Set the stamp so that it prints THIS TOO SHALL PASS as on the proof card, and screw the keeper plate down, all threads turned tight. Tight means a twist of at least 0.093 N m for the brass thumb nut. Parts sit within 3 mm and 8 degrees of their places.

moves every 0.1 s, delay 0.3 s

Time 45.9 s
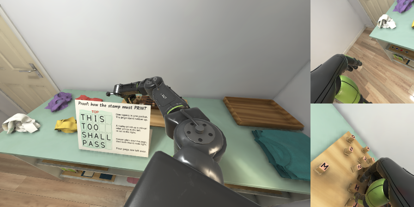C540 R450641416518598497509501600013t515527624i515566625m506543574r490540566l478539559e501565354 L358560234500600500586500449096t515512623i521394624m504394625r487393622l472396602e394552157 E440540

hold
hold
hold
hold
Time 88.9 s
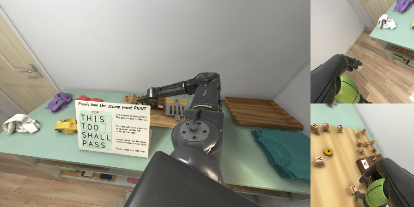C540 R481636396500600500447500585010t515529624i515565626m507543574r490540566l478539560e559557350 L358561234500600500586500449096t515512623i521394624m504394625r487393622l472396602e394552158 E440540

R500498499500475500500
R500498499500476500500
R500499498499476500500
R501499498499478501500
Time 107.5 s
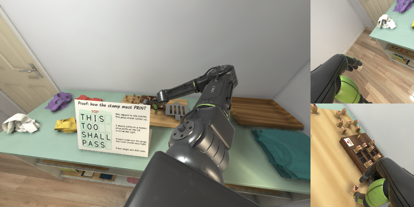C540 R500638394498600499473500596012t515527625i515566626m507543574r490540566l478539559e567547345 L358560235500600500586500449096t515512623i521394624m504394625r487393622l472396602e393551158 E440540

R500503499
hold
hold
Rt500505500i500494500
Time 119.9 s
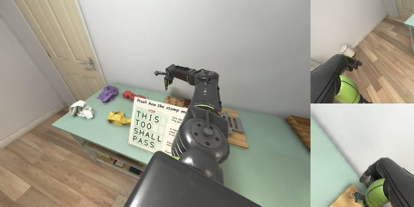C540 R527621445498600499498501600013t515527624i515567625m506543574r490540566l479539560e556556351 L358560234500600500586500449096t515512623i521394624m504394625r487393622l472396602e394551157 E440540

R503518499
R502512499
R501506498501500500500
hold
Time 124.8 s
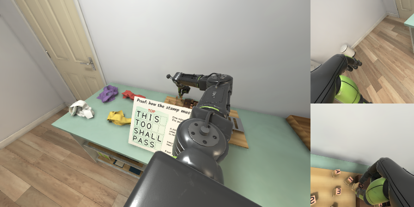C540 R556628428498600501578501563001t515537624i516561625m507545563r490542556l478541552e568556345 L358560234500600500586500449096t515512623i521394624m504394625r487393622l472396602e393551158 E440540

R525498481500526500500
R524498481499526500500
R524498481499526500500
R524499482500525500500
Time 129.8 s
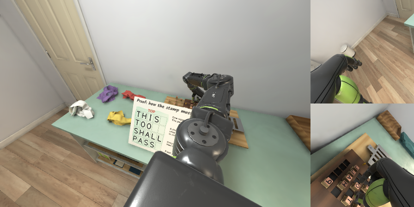C540 R581630411495600497599505485010t515529624i515565625m507543574r490540566l478539559e568557344 L357560234500600500586500449096t515512623i521394624m504394625r487393622l472396602e393551157 E440540

R491499510495475508500
R490499510494475508500
R490499510494475506500
R490499510494474504500
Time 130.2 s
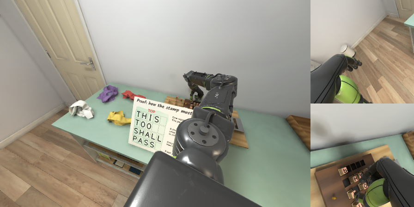C540 R577630415485598487596518523010t515529624i515565625m507543574r490540566l478539559e571556342 L357560234500600500586500449096t515512623i521394624m504394625r487393622l472396602e393551157 E440540

R489499510495474502500
R489499510496473499500
R488498510498472497500
R488498509501473496500
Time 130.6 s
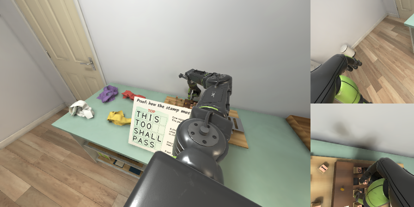C540 R572630420485595472578529556010t515529624i515565625m507543574r490540566l478539559e567557345 L357560234500600500586500449096t515512623i521394624m504394625r487393622l472396602e393551157 E440540

R488498508503472495500
R488499507505472494500
R488499507507472494500
R489499507508472496500
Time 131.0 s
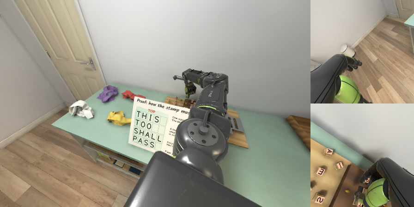C540 R567630424504595468550526583010t515529624i515565625m507543574r490540566l478539559e564556346 L357560234500600500586500449096t515512623i521394624m504394625r487393622l472396602e394551157 E440540

R489498507509472497500e515503488
R489498506509472497500
R490499506509472498500
R491500506507473499500
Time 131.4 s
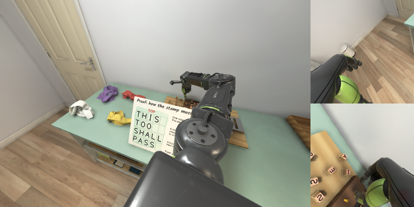C540 R563630429522596485511513599010t515529624i515565625m507543574r490540566l478539559e569556343 L357560234500600500586500449096t515512623i521394624m504394625r487393622l472396602e394551157 E440540

R491501505505475499500
R493505504503480499500
R495510503502485499500
R497511502501492500500
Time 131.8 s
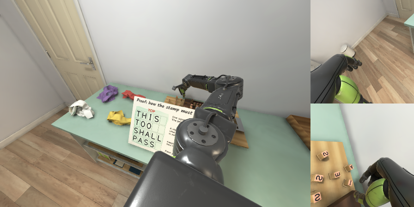C540 R558630433527596507470501595010t515529624i515565625m507543574r490540566l478539559e574556339 L357559234500600500586500449096t515512623i521394624m504394625r487393622l472396602e393551158 E440540

R500510500
R500505498
hold
R501498498
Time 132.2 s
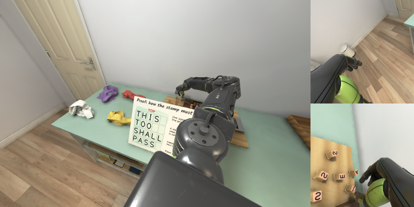C540 R556635435526595515453499588010t515529624i515565625m507543574r490540566l478539559e572557341 L357559234500600500586500449096t515512623i521394624m504394625r487393622l472396602e393551158 E440540

hold
R501499499t500498500i499502500
R503503501
R505506502i500502500
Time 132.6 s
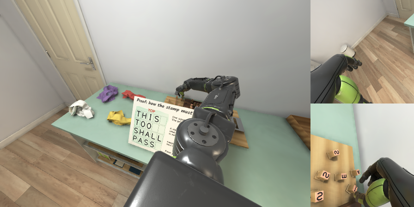C540 R556635435526595515453499588010t515529624i515565625m507543574r490540566l478539559e572557341 L357559234500600500586500449096t515512623i521394624m504394625r487393622l472396602e393551158 E440540

R504509501
R503510500501500499500
R502509500
R501506499
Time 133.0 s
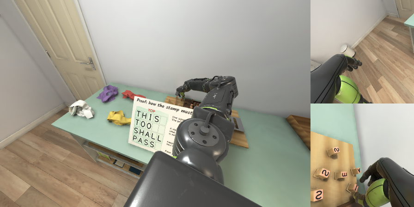C540 R558638436526595515453499588013t515527624i515566625m507543574r490540566l478539559e571557342 L357559234500600500586500449096t515512623i521394624m504394625r487393622l472396602e393551158 E440540

R500502498
hold
hold
hold
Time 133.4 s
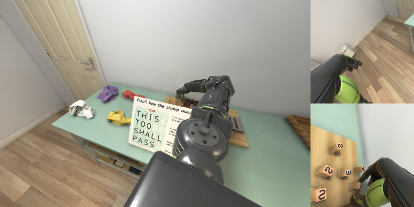C540 R558642436527595515453499588013t515527624i515567625m507543574r490540566l478539559e568558344 L357559234500600500586500449096t515512623i521394624m504394625r487393622l472396602e393551158 E440540

Rt501505500i500496500
hold
Rt500505500i500496500
Rt500504500i500496500
Rt500503500i500496500
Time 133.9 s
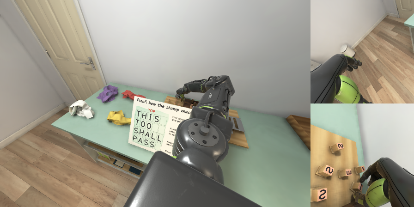C540 R558642436527595515453499588010t515529624i515565625m507543574r490540566l478539559e568558344 L357559234500600500586500449096t515512623i521394624m504394625r487393622l472396602e393551158 E440540

Rt500504500i500496500
Rt500503499i500497499r500500499
R500499499t500507498i501493498m500500498r500500497l501500498
Rt501511496i502490496m500500497
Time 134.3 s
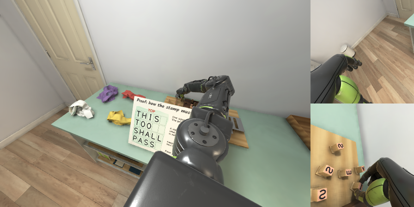C540 R558642436527595515453499588004t515533625i515561626m507543574r490540566l478539559e568558344 L357559234500600500586500449096t515512623i521394624m504394625r487393622l472396602e393551158 E440540

Rm500500497r500500497l501501497
R500494498t501511497i502489497m500500497r500500497
R500485498m500500497l501500498
R502478495500502500500m500500497r500500497l500500498
R505473491500505500500m500500497l500500498
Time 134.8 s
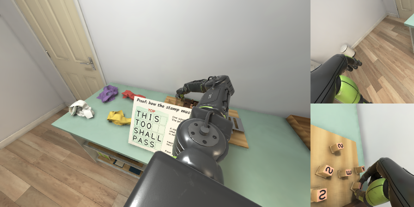C540 R558642436527595515453499588003t515534624i516560625m507544571r490540563l479539557e568558344 L357559234500600500586500449096t515512623i521394624m504394625r487393622l472396602e393551158 E440540

R509473484500510500500
R513477477500515500500m500500497r500501497l500501498
R517484473500518500500
R518491471500520500500i501489496m500500497l500501498
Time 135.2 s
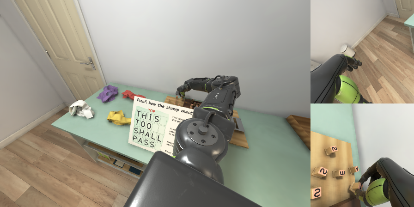C540 R559634435527595514456499590003t515534624i516560626m507544568r490540560l479540554e573556340 L357559234500600500586500449096t515512623i521394624m504394625r487393622l472396602e393551157 E440540

R518495471500521500500
R518497471500521500500m500501498r500501499l500501499
R518499470500521500500e512500485
R518499470500521500500e511500485
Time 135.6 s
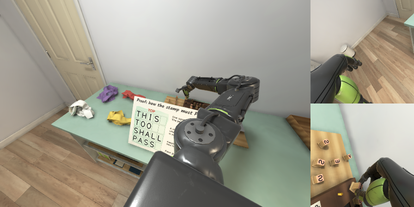C540 R566627424530595506481500598003t515534624i516560625m507544565r490541557l478541552e582553331 L357559234500600500586500449096t515512623i521394624m504394625r487393622l472396602e393551158 E440540

R518499471500520500500t502511497r500501499e509499487
R517501471499519500500e508500488
R514505476499516500500
R510511483499511500500
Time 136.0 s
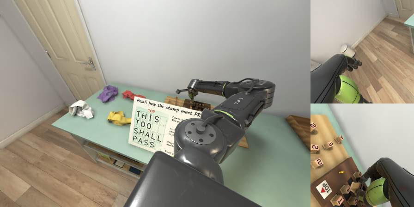C540 R574628410531595497513499599003t515534624i516560625m507545563r490542557l478542551e588552324 L357560235500600500586500449096t515512623i521394624m504394625r487393622l472396602e393551158 E440540

R506514490500506500500
R502512496500503500500
R500508499
R500503499
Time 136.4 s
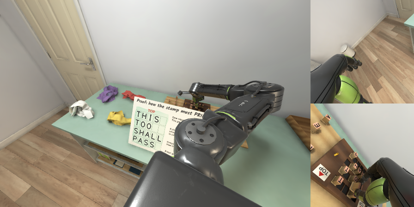C540 R580631400529595488536501593003t516534624i516560625m507545563r490543556l478542551e590553321 L357560235500600500586500449096t515512623i521394624m504394625r487393622l472396602e393551158 E440540

hold
hold
R499499499
R499501499500499501500
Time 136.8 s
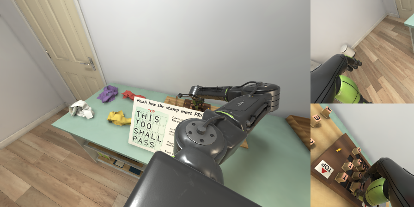C540 R581635399528595487539501592003t516534624i516560625m507545563r490543556l478542551e590554322 L357560235500600500586500449096t515512623i521394624m504394625r487393622l472396602e393551158 E440540

R499502499
R500502499
R499503499
R499503499
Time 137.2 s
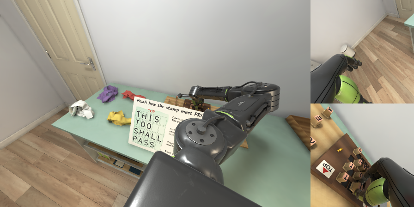C540 R580636399527595488538501593003t516534624i516560625m507545563r490543556l478542551e590554322 L357560235500600500586500449096t515512623i521394624m504394625r487393622l472396602e393551158 E440540

R500503499
R500503499
R499502499
hold
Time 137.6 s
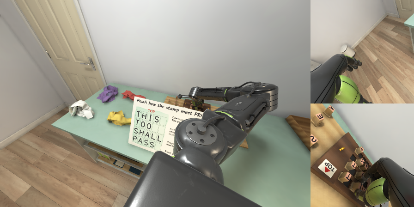C540 R580638399527595487538501593003t516534624i516560625m507545563r490543556l478542551e589554322 L357560235500600500586500449096t515512623i521394624m504394625r487393622l472396602e393551158 E440540

hold
hold
Rt500506498i501495498
R500499498t499500500i500499500
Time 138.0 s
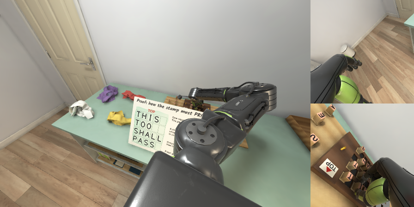C540 R580639399527595488538501593003t516534624i516560625m507545563r490543556l478542551e589554323 L357560234500600500586500449096t515512623i521394624m504394625r487393622l472396602e393551158 E440540

Rt500498500i500502500
Rt500496500i499504500
Ri500503500
R500498499i500502500
Rt500498500m500499505r500500503l501498502
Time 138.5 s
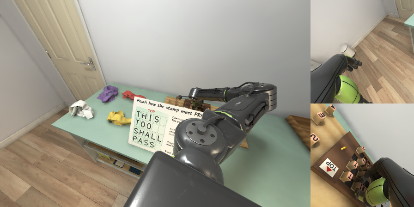C540 R580639399527595488538501593006t515532624i515562625m507545563r490543556l478542551e589554323 L357560234500600500586500449096t515512623i521394624m504394625r487393622l472396602e393551158 E440540

Rm500499504r500499504l500499503
Rm499499508r500498507l500498505
Rr500499504l500499503
R500499498m499501504r499500503
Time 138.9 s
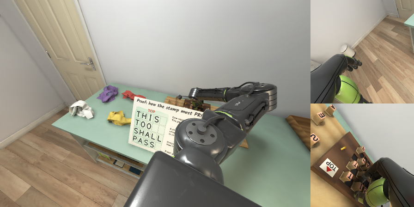C540 R580639399527595487538501593010t515529624i515565625m507544565r490542558l478541552e589554323 L357560234500600500586500449096t515512623i521394624m504394625r487393622l472396602e393551158 E440540

Rm500500502r500500502l501500502
R500493499m500500502r500499503
R500484499m500500502
R496480498500496500500m500500502l500500502
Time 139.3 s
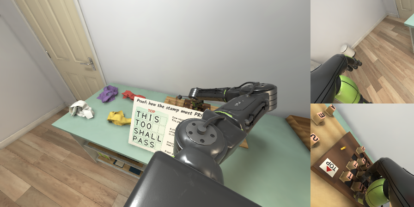C540 R580639399527595488538501593010t515529624i515565625m506544571r490541563l478540556e589554322 L357560234500600500586500449096t515512623i521394624m504394625r487393622l472396602e393551158 E440540

R490480497500488501500r500500501
R484485496499481502500e509495484
R480493494497477503500
R478498494496475503500
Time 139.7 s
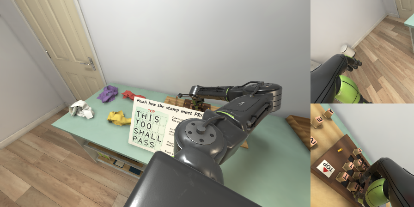C540 R579632399528595489533501594010t515529624i515565625m506543574r490540566l479540559e591552319 L357560234500600500586500449096t515512623i521394624m504394625r487393622l472396602e393551158 E440540

R478499494495474503500
R478499494493474502500
R478499494492475501500e497492504
R477499494492475501500
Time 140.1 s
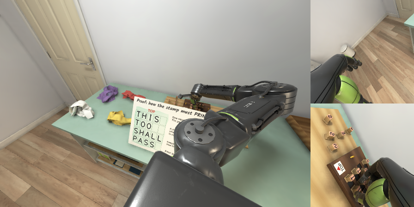C540 R571630397527596495502505600010t515529624i515565625m506543574r490540566l479540559e593550316 L357560235500600500586500449096t515512623i521394624m504394625r487393622l472396602e393551158 E440540

R477499494492475500500
R478499494492475499500
R478499494492475498500
R477499494493474498500e495507510
